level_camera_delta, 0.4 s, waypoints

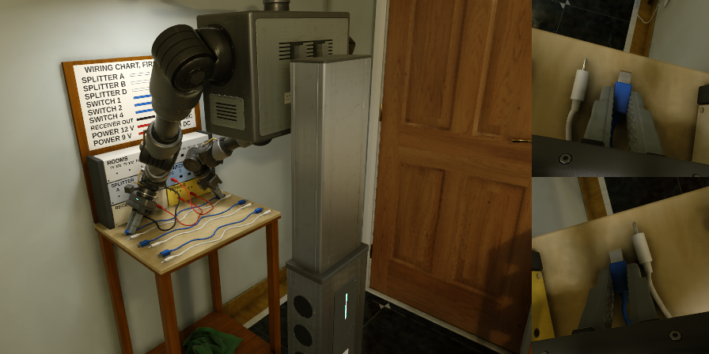R -216 640 1526, 36 87 34, 68 0 -73, 15. L -494 639 1237, -39 82 -42, -73 0 68, 15. Base. Camera 656, -1 35 94, 100 3 0

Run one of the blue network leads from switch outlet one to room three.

R501493498500500500485 L501493498500500500485 B500500500
